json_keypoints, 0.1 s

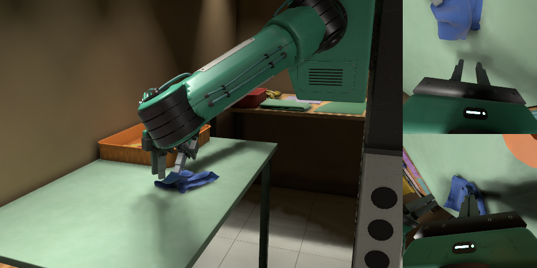R 506 71 34, 1 70 -72, -7 -71 -70, 2. L 497 221 83, 3 -3 -100, -82 58 -4, 31. Base. Camera -26 1189 489, 36 -90 -26, -93 -37 -1
{"right": {"points": [505.2, -13.2, 120.0, 506.7, 78.5, 41.9, 505.1, 62.8, 26.5]}, "left": {"points": [493.1, 224.3, 202.8, 476.6, 235.4, 81.7, 517.9, 206.3, 84.0]}, "base": [0.0, 0.0, 0.000]}

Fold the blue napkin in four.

{"right": {"points": [504.7, -12.9, 120.3, 506.3, 79.4, 42.7, 504.6, 62.6, 26.3]}, "left": {"points": [475.6, 232.4, 206.9, 469.1, 235.9, 84.2, 511.2, 204.6, 92.6]}, "base": [0.0, 0.0, -0.001]}
